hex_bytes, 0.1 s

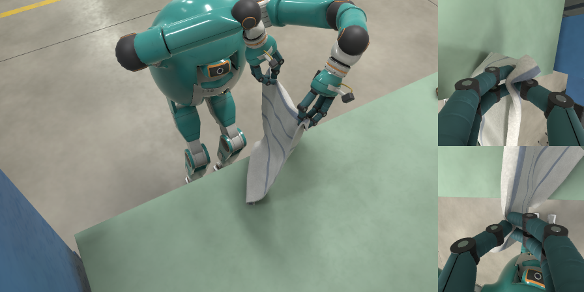R 122 778 825, 33 94 8, -83 32 -45, 0, tips 0 -7 145, 12 4 146, -12 5 147. L 201 804 680, -43 82 -38, -74 -56 -37, 0, tips 0 9 146, 12 -4 147, -12 -2 145. Base. Camera 1971, -3 80 60, 100 4 0

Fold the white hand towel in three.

80684C77A80D80C7FFFF68008008008008008008008008008078957EF7BC80D7FFFFF800800800800800800800800800800800800
